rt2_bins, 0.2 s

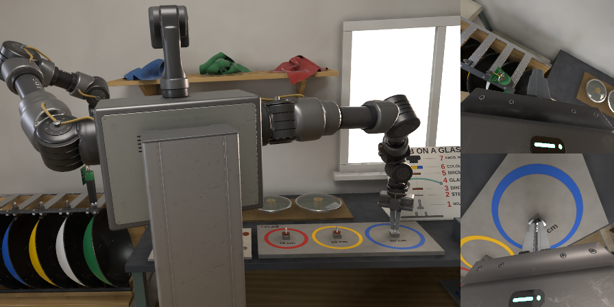R 243 -766 858, 0 0 -100, -69 -72 0, 4. L 633 200 1170, 71 0 -71, 0 -100 0, 0. Base. Camera -852 98 1497, 94 -23 -26, -25 -97 -5

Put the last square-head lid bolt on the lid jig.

0 128 128 128 128 128 128 255 128 128 128 128 128 128 254 128 128 128
